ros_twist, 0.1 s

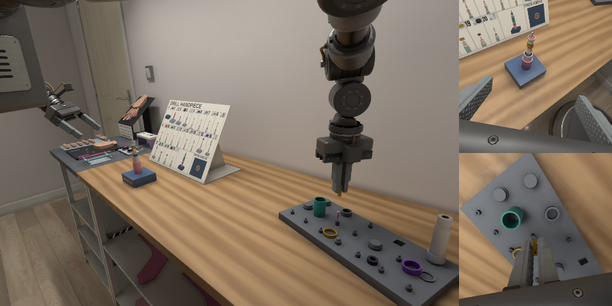R 374 -676 112, 1 0 -100, 31 -95 0, 8. L 541 130 211, 13 -72 -68, -98 -18 0, 110. Camera -221 -543 390, 93 21 -31, 20 -98 -5

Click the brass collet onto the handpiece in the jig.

right_twist: {linear: {x: 0.068, y: 0.212, z: 0.039}, angular: {x: 0.00, y: 0.00, z: 0.00}}
right_gripper: {position: 0.000}
left_twist: {linear: {x: 0.000, y: 0.000, z: 0.000}, angular: {x: 0.00, y: 0.00, z: 0.00}}
left_gripper: {position: 0.110}
